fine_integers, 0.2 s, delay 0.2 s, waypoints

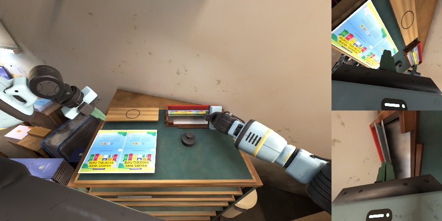R 702 -71 937, 82 22 -52, -51 -14 -85, 1. L 424 362 1064, 37 -21 -91, 78 -46 42, 0. Base. Head 15 41. Camera 130 21 1422, 73 19 -66, 26 -97 0
70191,-7132,93653,-17633,13503,-7565,129,42352,36233,106443,23880,13626,3074,0,0,0,0,2585,7200

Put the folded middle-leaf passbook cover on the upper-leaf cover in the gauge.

70071,-7206,93402,-17617,13495,-7575,1528,42402,36232,106444,23913,13582,3034,0,-25,-32,3,2582,7200
